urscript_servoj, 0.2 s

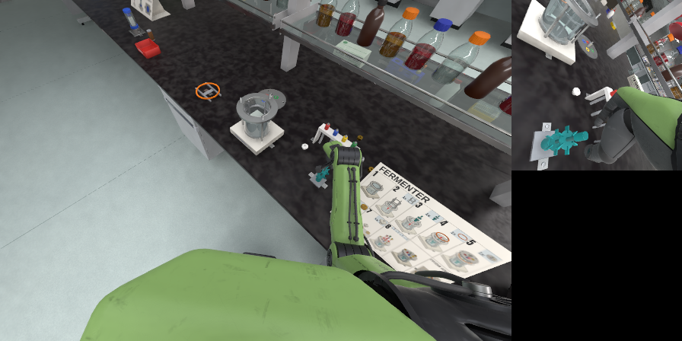R joints 13 7 91 -64 -19, 568 -241 985, 7 -32 -95, 97 23 0, 21, tips 14 22 125, 15 72 125, 6 43 74, -10 40 66. Torso joints 914. Base. Camera 115 8 1652, 48 6 -87, 13 -99 0
servoj([0.2237, 0.1307, 1.5898, -1.1148, -0.3235])
rq_move(200)
set_thumb([0.014, 0.022, 0.125])
set_index([0.015, 0.072, 0.125])
set_middle([0.006, 0.043, 0.074])
set_ring([-0.010, 0.040, 0.066])
set_torso([0.914])
set_base([0.000, 0.000, 0.0000])

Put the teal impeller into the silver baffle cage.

servoj([0.2158, 0.1248, 1.5307, -1.0467, -0.3287])
set_thumb([0.015, 0.022, 0.125])
set_middle([0.006, 0.043, 0.073])
set_base([0.000, 0.000, -0.0003])
